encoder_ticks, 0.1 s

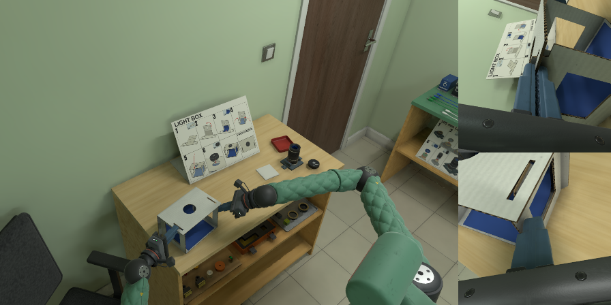R joints 82 37 -78 122 -130 57 46, 740 67 100, 58 58 -57, 71 -70 1, 0. L joints 22 56 -9 120 -63 40 -129, 712 282 138, 45 -89 -2, -7 -2 -100, 2. Torso joints 451. Base. Camera -107 644 1285, 62 -44 -65, -55 -84 5
2978,2472,1160,3432,569,2694,2576,0,2294,2682,1941,3411,1331,2505,583,2,451,0,0,2048

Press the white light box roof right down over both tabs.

2978,2472,1160,3431,570,2693,2575,3,2279,2667,1949,3408,1328,2509,543,0,451,0,0,2048
